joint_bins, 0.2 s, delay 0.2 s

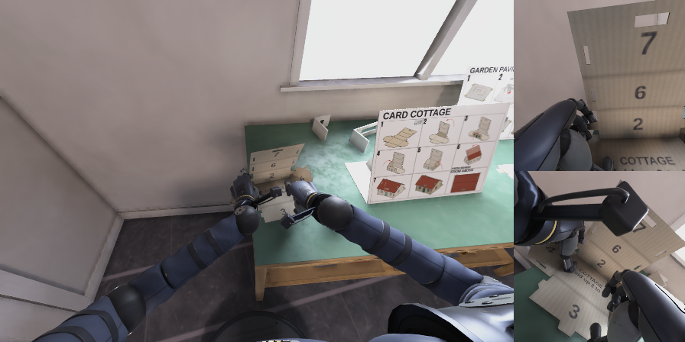R joints 7 45 -34 129 7 -67 47, 456 -187 26, 21 3 -98, 97 13 21, 27, tips 16 18 107, 16 76 107, 6 44 75, -10 40 66, -21 39 60. L joints 28 7 -64 91 -30 -64 105, 560 -87 13, 48 -43 -76, -86 -38 -33, 36, tips 18 -11 109, 15 -80 110, 6 -44 74, -10 -40 66, -22 -39 59. Torso joints 681. Base. Head -10 49. Camera 126 -13 590, 65 -12 -75, -18 -98 0

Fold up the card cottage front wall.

131 143 123 124 157 152 107 70 128 128 128 128 128 128 128 128 128 128 128 128 128 128 128 128 128 128 128 128 128 128 113 128 128 128 128 128 128 128 128 128 128 128 128 128 128 128 128 128 128 128 128 128
